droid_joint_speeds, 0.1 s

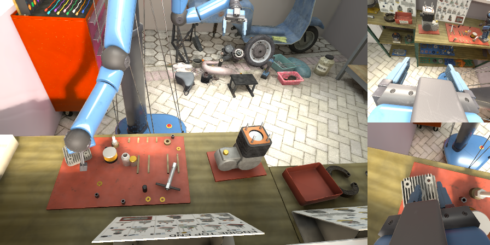R joints 80 22 51 -25 -99 137, 52 -598 47, -48 33 -81, 57 82 0, 41. L joints 30 -6 126 63 -111 -68, 408 190 317, 33 -77 -54, -92 -39 0, 94. Torso joints 814. Base. Camera 612 -946 803, -24 65 -72, 90 43 8

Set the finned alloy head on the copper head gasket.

[0.00, -0.12, 0.40, -0.02, -0.25, -0.12, 0.67, 0.01, 0.00, -0.01, 0.01, -0.01, -0.01, 0.00, 0.000, 0.000, 0.000, 0.00]
